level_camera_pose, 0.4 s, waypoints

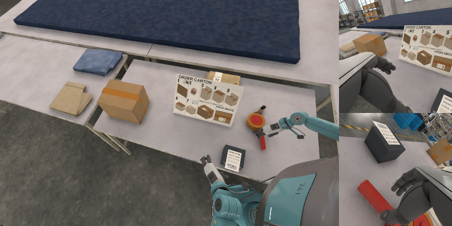R 475 1016 379, 0 100 0, -100 0 -2, 46, tips 16 16 124, 21 77 126, 4 77 125. L 130 803 159, 34 86 37, 65 7 -75, 96, tips 15 12 123, 22 -105 124, 4 -107 125. Base. Camera 1850, -9 87 49, 99 11 0
R619754345500600500400500498046t500500500i500500500m500500500 L532701290534586537565507425096t500500500i500500500m500500500 B500500500

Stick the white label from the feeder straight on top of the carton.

R619753345500600500400500497047m500501500 Lt499500500m499500500
